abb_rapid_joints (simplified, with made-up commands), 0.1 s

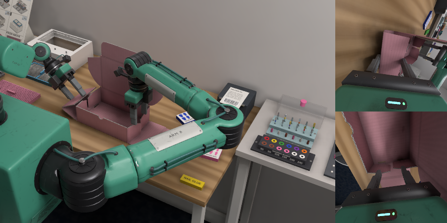R joints 91 34 -87 107 92 -93 -17, 543 -112 78, 0 -1 -100, 100 0 0, 58. L joints 77 58 -83 107 121 -56 34, 552 161 55, -2 -75 -66, -2 -66 75, 60. Torso joints 499. Base. Camera -449 -711 993, 71 35 -61, 47 -88 4
T_ROB_R: MoveAbsJ [91.4,34.4,-87.5,107.0,91.8,-93.0,-17.3], v10, fine, tool0;
T_ROB_R: g_MoveTo 58.2;
T_ROB_L: MoveAbsJ [76.9,57.9,-82.9,106.5,120.8,-55.6,33.8], v10, fine, tool0;
T_ROB_L: g_MoveTo 59.8;
Set_torso [498.6];
Set_base [0.0,0.0,0.0];

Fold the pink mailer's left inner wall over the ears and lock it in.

T_ROB_R: MoveAbsJ [90.7,34.3,-88.0,106.9,91.3,-92.5,-17.5], v50, fine, tool0;
T_ROB_R: g_MoveTo 57.4;
T_ROB_L: MoveAbsJ [79.8,55.9,-83.6,107.4,118.1,-56.8,39.1], v150, fine, tool0;
T_ROB_L: g_MoveTo 59.1;
Set_base [-0.1,-0.2,0.0];
